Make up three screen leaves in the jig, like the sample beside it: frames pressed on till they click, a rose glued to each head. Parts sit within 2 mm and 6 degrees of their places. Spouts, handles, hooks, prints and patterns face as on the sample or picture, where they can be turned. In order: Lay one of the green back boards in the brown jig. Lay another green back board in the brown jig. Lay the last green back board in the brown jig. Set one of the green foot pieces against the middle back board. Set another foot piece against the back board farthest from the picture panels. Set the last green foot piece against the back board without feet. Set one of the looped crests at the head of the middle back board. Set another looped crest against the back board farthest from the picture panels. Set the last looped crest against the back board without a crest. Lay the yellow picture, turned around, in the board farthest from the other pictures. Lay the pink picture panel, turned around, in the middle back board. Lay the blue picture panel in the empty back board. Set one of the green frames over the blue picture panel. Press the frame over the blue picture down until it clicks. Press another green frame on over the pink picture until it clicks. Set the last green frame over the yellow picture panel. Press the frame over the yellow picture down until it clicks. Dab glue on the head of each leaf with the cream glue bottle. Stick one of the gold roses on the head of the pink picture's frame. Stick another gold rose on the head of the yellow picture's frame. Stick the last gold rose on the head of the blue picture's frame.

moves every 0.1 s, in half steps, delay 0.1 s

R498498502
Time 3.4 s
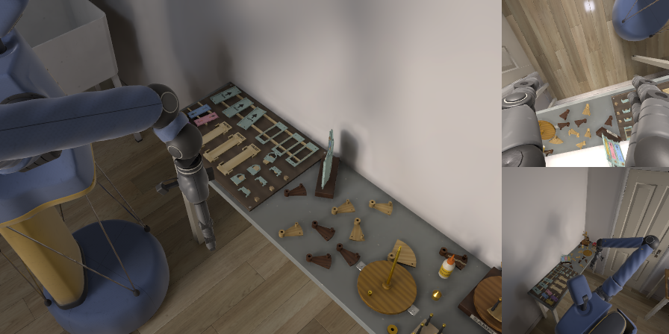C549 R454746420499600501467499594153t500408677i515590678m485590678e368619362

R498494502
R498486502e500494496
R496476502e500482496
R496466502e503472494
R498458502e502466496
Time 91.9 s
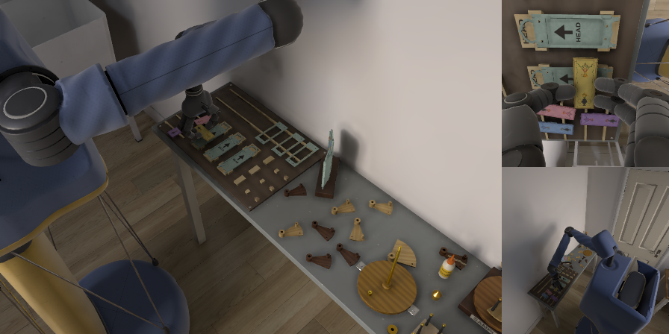C549 R439799547500600500425500434028t500473659i515523660m485524660e505653488

R544498455498430500500e519470458
R542502455498430500500e529494443
R543500457498428500500e534510434
R544500455498428500500e532512431
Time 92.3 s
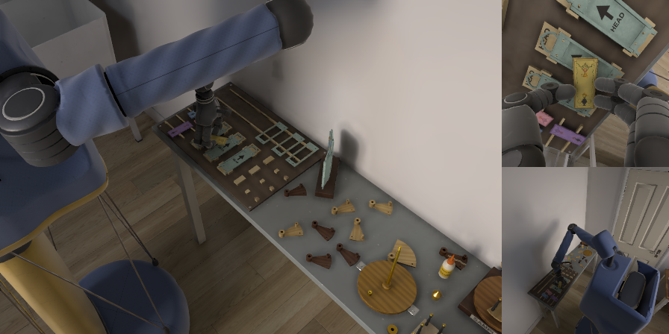C549 R449799538500600500469500405028t500473659i515523660m485524660e510648478

R544502455498430500500e533522425
R541504457498430500500e528516431
R543504457498430500500e527518429
R541506457498432500500e525528426
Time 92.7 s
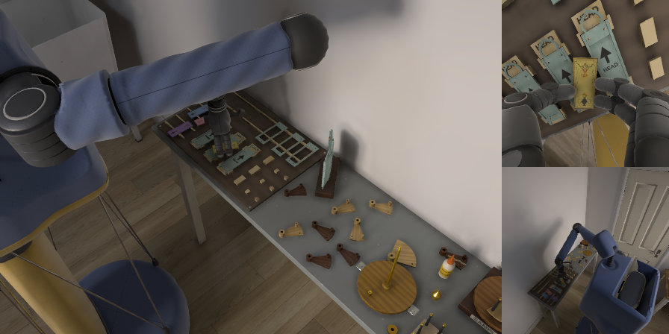C549 R459800528500600500522500402028t500473659i515523660m485524660e516651463

R537510460498438500500e519518438
R530512469500448498500e514518451
R518516480500466498500e511532461
R510518487500482500500e512536469
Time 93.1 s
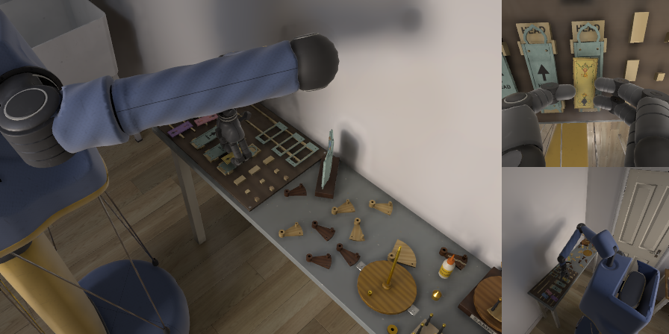C549 R467803520500600500560500420028t500473659i515523660m485524660e520655450

R503512494500492500500e506528483
hold
hold
hold
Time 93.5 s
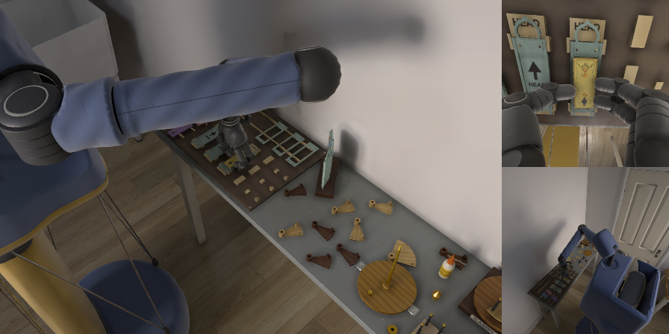C549 R468805519500600500564500423028t500473659i515523660m485524660e521659446

hold
hold
R498500500500502500500
R498502502500506500500
hold
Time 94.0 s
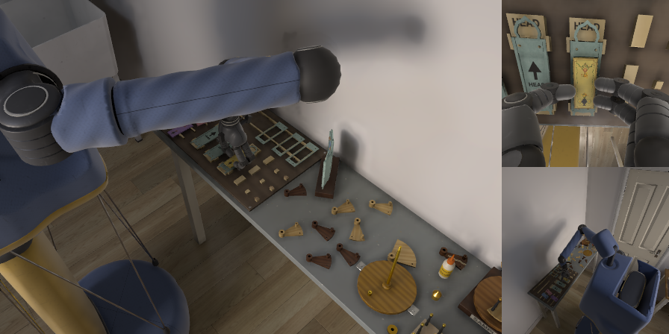C549 R468805519500600500564500423028t500473659i515523660m485524660e521660446

R498500500
hold
hold
hold
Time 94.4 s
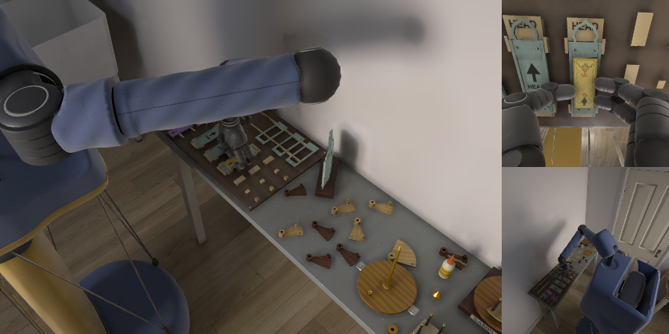C549 R468806519500600500562500422028t500473659i515523660m485524660e521660446

R496496502
hold
hold
R498498500
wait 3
Rt500501499i500498499m500499499
Rt500499500i500499500m500499500
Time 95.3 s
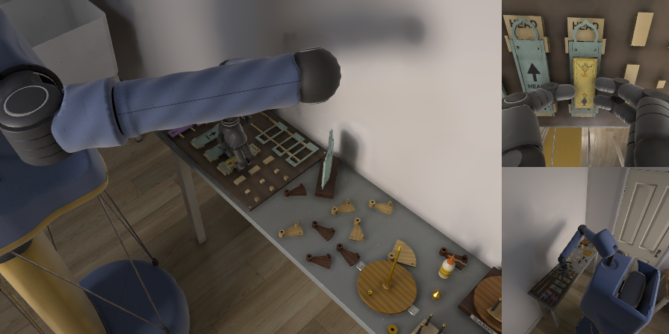C549 R468806519500600500562500422028t500473659i515523660m485524660e521660446

Rt500498500i500502500m500502500
Rt500497500i500504500m500504500
Rt500496500i500505500m500505500
Rt500498500i500505500
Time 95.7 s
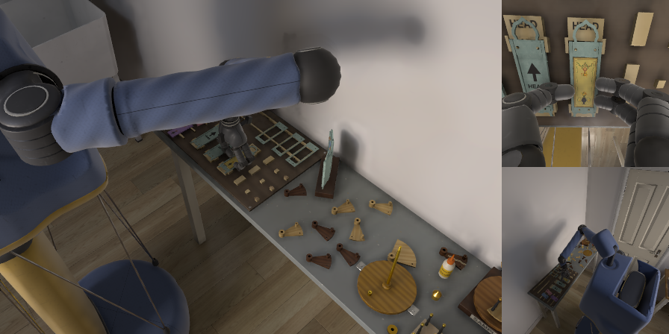C549 R468806519500600500562500422032t500471658i515525660m485526660e521660446

Ri500503500
hold
hold
hold
R495484505
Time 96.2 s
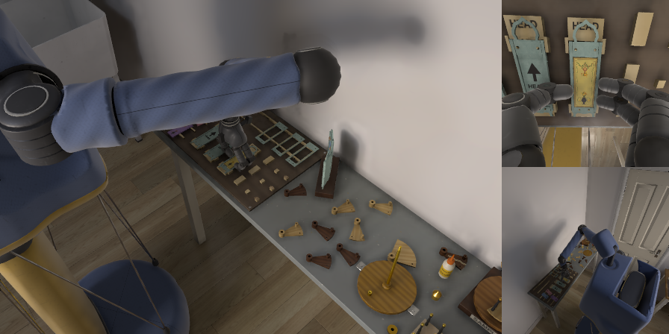C549 R468806519500600500562500422037t500470658i515528660m485529660e521660446

R492472513t500501500
R482468534500502500500
R473472555500506500500
R465476576498506500500
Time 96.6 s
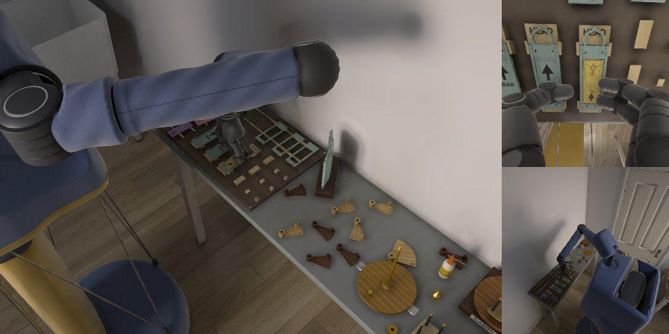C549 R467801523500600500562500421036t500470658i515529660m485529660e521658449

R457482588498508500500e473496587
R456488596500508498500e469500591
R456492596502508498500e468512583
R455496593502508500500e464514582
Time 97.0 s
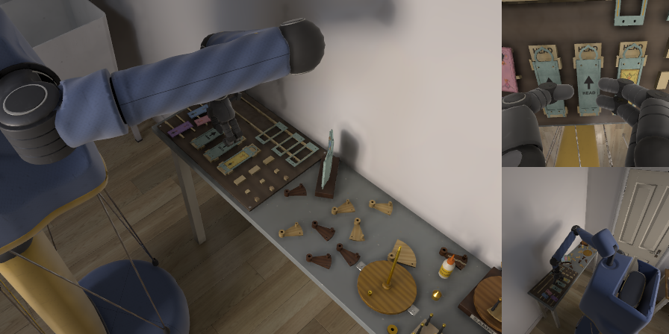C549 R458798543500600499557499418036t500471658i515529660m485529660e515657467

R455498591500508500500
R457500594500508500500
R457508592502508500500
R464510580502506498500
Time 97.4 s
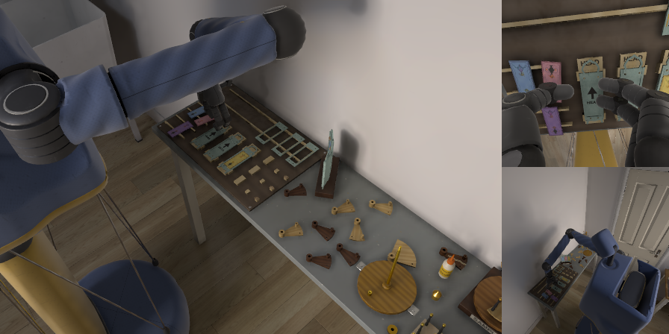C549 R449798563500600499551499414036t500471658i515529660m485529660e506660486

R470514563502504498500
R479516540
R487518521502502500500
R493512507
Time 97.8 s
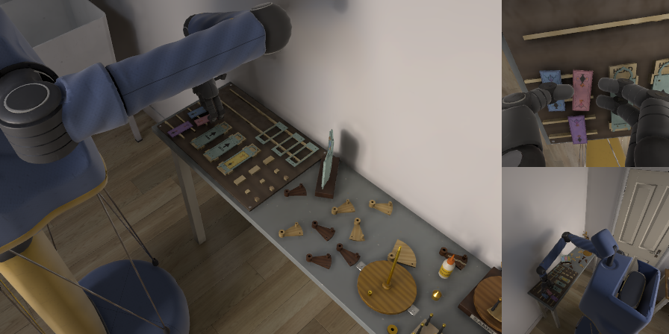C549 R443802575500600499549500413036t500471658i515529660m485529660e499664497

R498504502
hold
hold
R498506500
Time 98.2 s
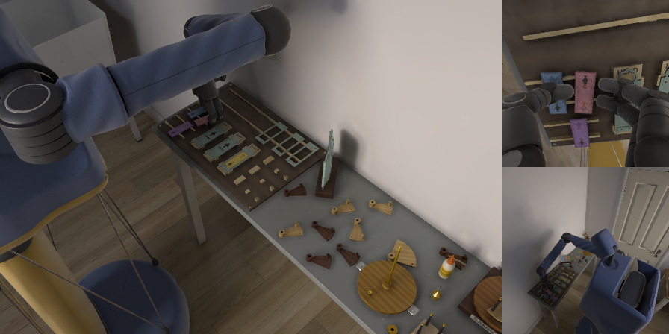C549 R443803576500600500549500413036t500471658i515529660m485529660e498666498

R498512502
R498514502
R498510500
R498506500
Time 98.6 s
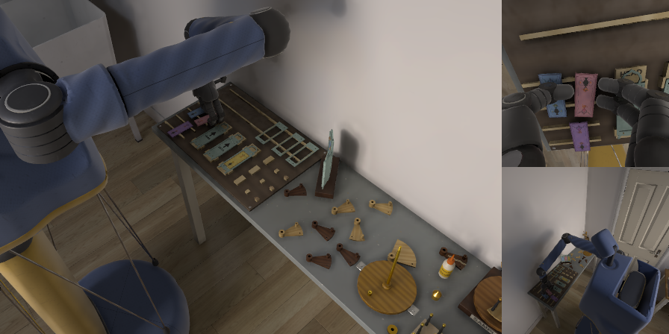C549 R443806576500600500549500413036t500471658i515529660m485529660e498668499

R498504500t500504500i500495500m500496500
Rm500495500
Rt500504500i500495500m500495500
Rt500503500i500495500m500495500
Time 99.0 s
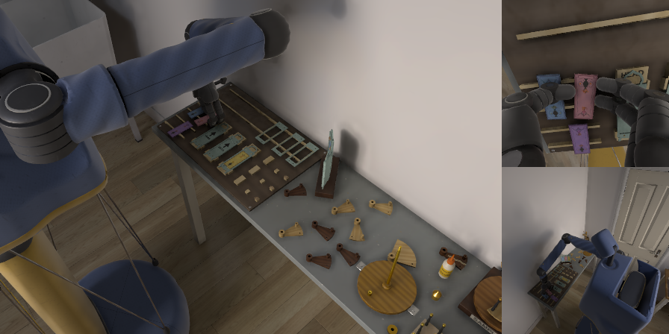C549 R443807576500600500549500413029t500474658i515525660m485525660e498669499

Rt500499499i500499499m500499499
Rt500501499i500498499m500498499
R496498500t500502498
R496486500500502500500t500504499i500497500m500498500
R498476496500506500500
R501476488500522500500i500497499
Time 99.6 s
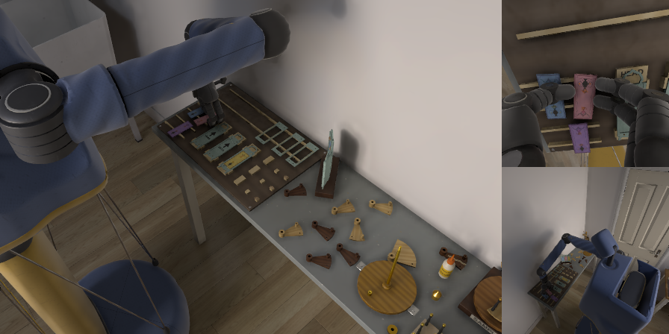C549 R443806576500600500548500412029t500473658i515524660m485524660e498668498

R502482482500538500500m500497499
R503486474500552500500e517510474
R504490468500562500500e517516472
R504492466500566500500e520522466
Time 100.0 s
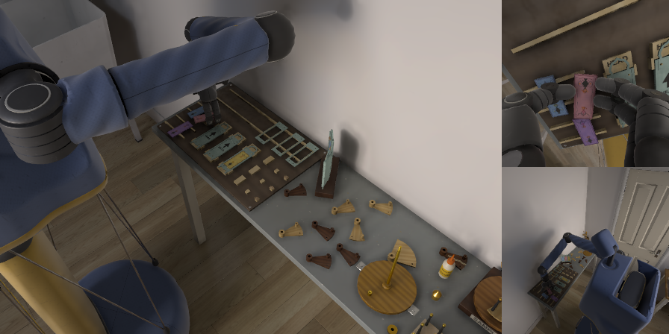C549 R444802572500600500524500403028t500473659i515524661m485524661e501668494

R504492466500568498500e520524464
R504494466500568498500e518524466
R504494468500568500500e518522464
R504496466500568500500e518518464
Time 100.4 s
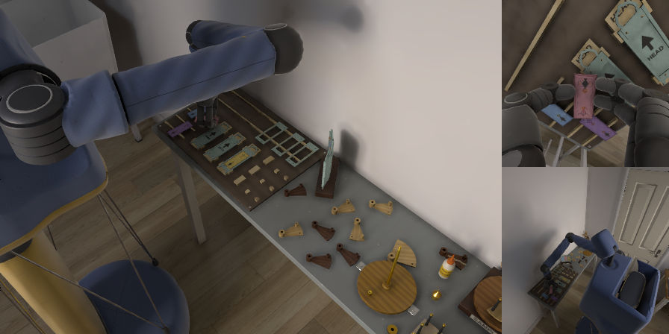C549 R445801565500600500474501404028t500473659i515524661m485524661e506672486

R504496466500566500500e516514468
R506496466500566500500e513488477
R506498466500568500500e513484477
R504496466500568500500e513500471
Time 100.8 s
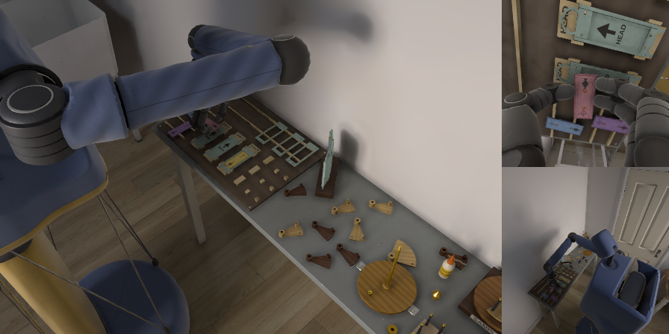C549 R447800557500600500430500429028t500473659i515524661m485524661e509673479

R504500466500568500500
R504500466500568500500e513500471
R506498466500568500500e511482479
R504498466500566500500e511490475
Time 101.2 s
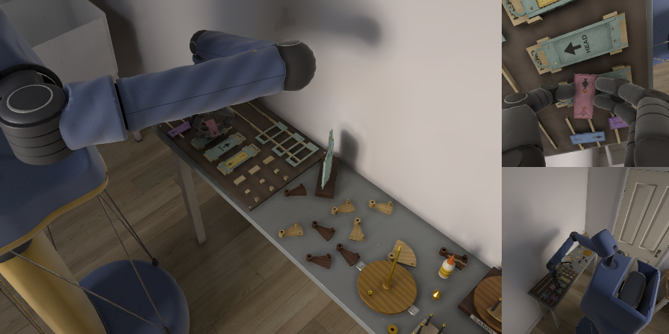C549 R449801550500600500404500472028t500473659i515524661m485524661e512673473

R504500466500566500500e514512463
R506500466500568500500e512520463
R506502466500568500500e513522461
R504504466500566500500e512514463
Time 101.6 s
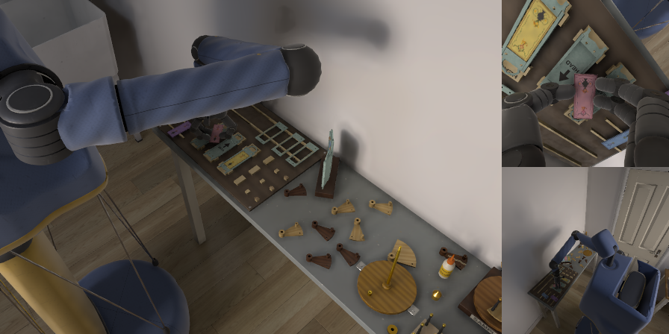C549 R450801542500600500403500523028t500473659i515524661m485524661e515674467

R504504466500564500500e509488477
R505506472500558500500e508482481
R503506478500548500500e506498481
R500512484500532500500
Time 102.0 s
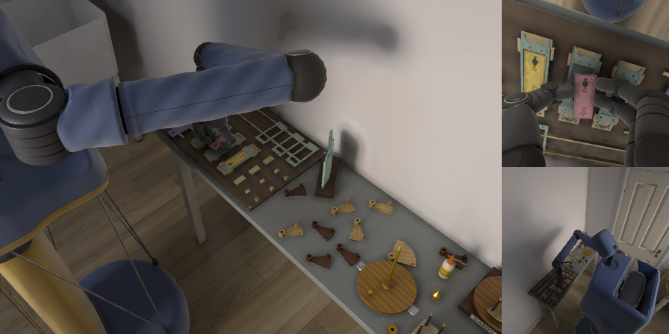C549 R452802535500600500424500565028t500473659i515524661m485524661e517673461

R499516490500516500500
R498510496500506500500
R498502500
hold
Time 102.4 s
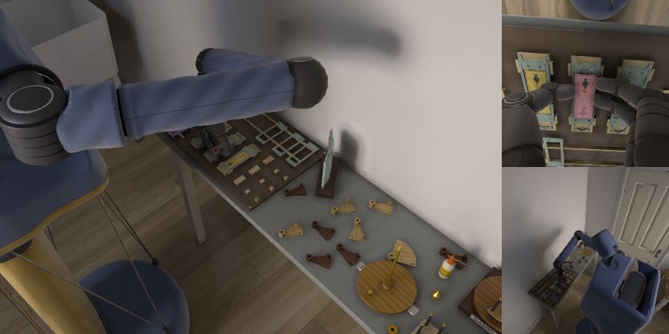C549 R452805533500600500435500576028t500473659i515524661m485524661e517675459

hold
R498498500
R498500500
R498502500
R498502500
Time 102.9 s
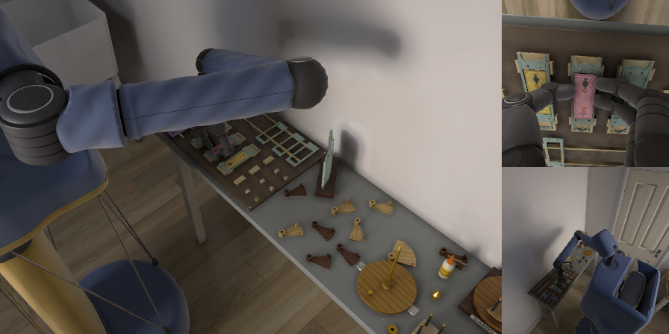C549 R452805533500600500435500576028t500473659i515524661m485524661e517676459

hold
hold
R498498500500502498500t500503498m500498499
Rt500501500i500499500m500499500
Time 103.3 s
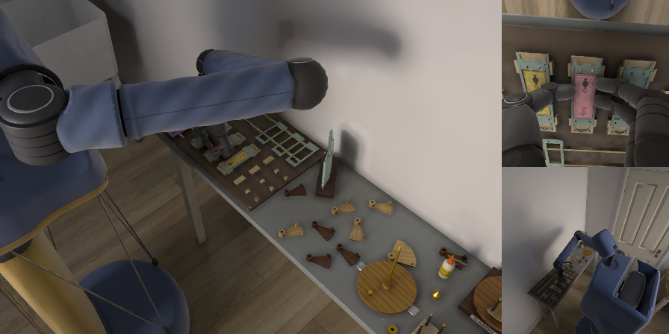C549 R452806533500600500435500576028t500473659i515524661m485524660e517676459

Rt500499500i500501500m500501500
Rt500498500i500503500m500503500
Rt500496500i500504500m500504500
Ri500504500m500504500
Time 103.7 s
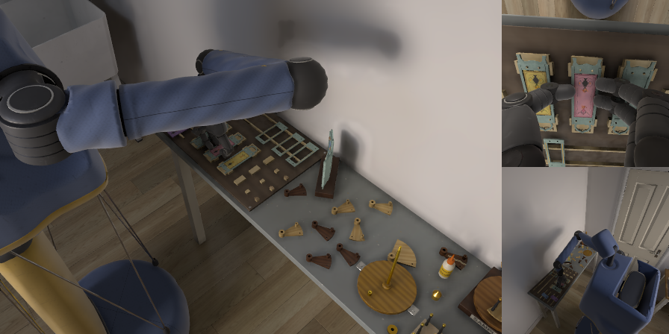C549 R452806533500600500436500577030t500473659i515524660m485524661e517676459

Ri500504500
hold
hold
Ri500502501
